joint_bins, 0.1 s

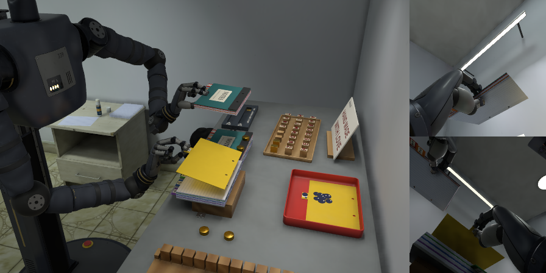R joints 14 4 -64 72 -135 -76 120, 479 65 910, 97 7 21, -22 12 97, 0, tips 17 47 120, 23 56 124, 6 55 123, -10 43 56, -22 42 51. L joints 33 63 -88 115 -95 -99 125, 463 280 1006, 99 9 13, 13 0 -99, 8, tips 14 -30 124, 23 -53 125, 6 -53 125, -10 -43 56, -22 -42 51. Torso joints 685. Base. Camera 854 -807 1433, -30 84 -45, 94 33 -2

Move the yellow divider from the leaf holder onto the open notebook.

128 127 128 126 128 127 129 0 127 127 128 128 128 128 128 128 128 128 128 128 128 128 128 128 128 128 128 128 128 128 0 128 128 128 128 128 128 128 128 128 128 128 128 128 128 128 128 128 128 128
